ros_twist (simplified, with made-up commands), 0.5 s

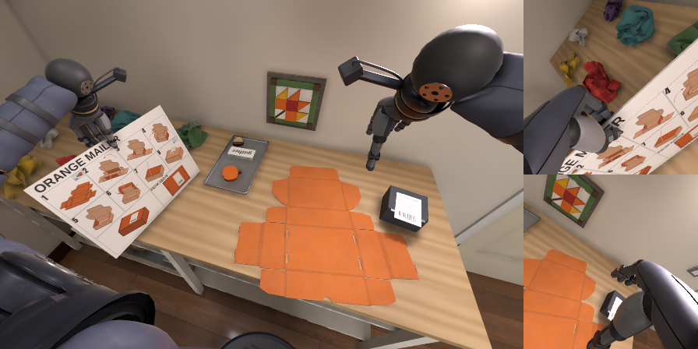R 528 -58 380, 0 0 -100, 100 0 0, 96, tips 15 -12 123, 21 106 124, 4 106 125, -13 107 122, -28 104 102. L 419 616 270, -4 -17 -98, -22 -96 17, 0, tips 15 -41 124, 20 -53 125, 5 -52 124, -13 -49 121, -27 -51 108. Base. Camera 124 30 663, 63 25 -73, 37 -93 0

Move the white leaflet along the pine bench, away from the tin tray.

right_twist: {linear: {x: 0.000, y: 0.000, z: 0.000}, angular: {x: 0.00, y: 0.00, z: 0.00}}
right_gripper: {position: 0.096}
right_thumb: {thumb_x: 0.000, thumb_y: 0.000, thumb_z: 0.000}
right_index: {index_x: 0.000, index_y: 0.000, index_z: 0.000}
right_middle: {middle_x: 0.000, middle_y: 0.000, middle_z: 0.000}
right_ring: {ring_x: 0.000, ring_y: 0.000, ring_z: 0.000}
right_little: {little_x: 0.000, little_y: 0.000, little_z: 0.000}
left_twist: {linear: {x: 0.005, y: 0.078, z: -0.031}, angular: {x: 0.00, y: 0.00, z: 0.12}}
left_gripper: {position: 0.000}
left_thumb: {thumb_x: 0.000, thumb_y: 0.000, thumb_z: 0.000}
left_index: {index_x: 0.000, index_y: 0.000, index_z: 0.000}
left_middle: {middle_x: 0.000, middle_y: 0.000, middle_z: 0.000}
left_ring: {ring_x: 0.000, ring_y: 0.000, ring_z: 0.000}
left_little: {little_x: 0.000, little_y: 0.000, little_z: 0.000}
cmd_vel: {linear: {x: 0.000, y: 0.000}, angular: {z: 0.000}}
